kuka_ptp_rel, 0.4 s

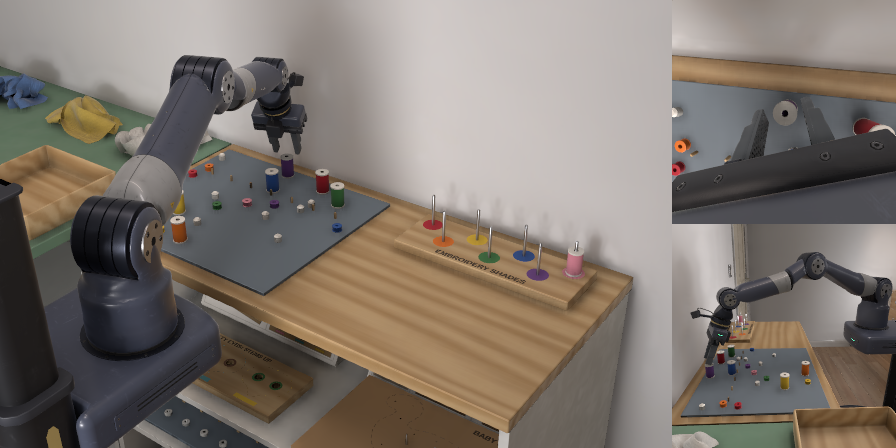R joints -20 78 25 0 55 0, 770 263 82, 35 13 -93, 35 -94 1, 41. Torso joints 534. Base. Camera -700 -991 1009, 69 52 -51, 59 -80 -3

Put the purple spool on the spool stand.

PTP_REL {A1 0.14, A2 -0.22, A3 0.51, A4 0.07, A5 -0.29, A6 -0.17}
